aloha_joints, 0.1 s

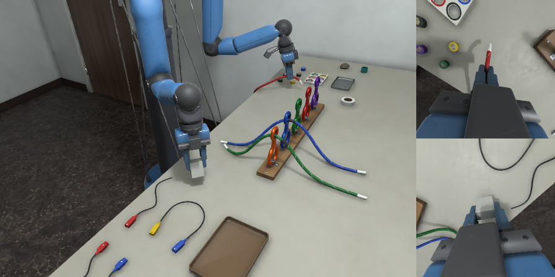R joints 33 -4 115 -1 -107 10, 361 -399 832, 5 -5 -100, -68 -73 0, 39. L joints 22 -12 122 -2 -98 7, 374 343 832, 18 10 -98, 50 -86 0, 8. Torso joints 675. Base. Camera 843 -991 1442, -48 67 -56, 83 55 -6
[0.390, -0.205, 2.126, -0.029, -1.714, 0.131, 0.09, 0.571, -0.073, 2.015, -0.013, -1.873, 0.171, 0.41, 0.675, 0.000, 0.000, 0.000]

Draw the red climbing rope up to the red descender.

[0.394, -0.210, 2.132, -0.027, -1.713, 0.128, 0.00, 0.574, -0.077, 2.023, -0.012, -1.874, 0.169, 0.01, 0.675, 0.018, 0.000, 0.000]
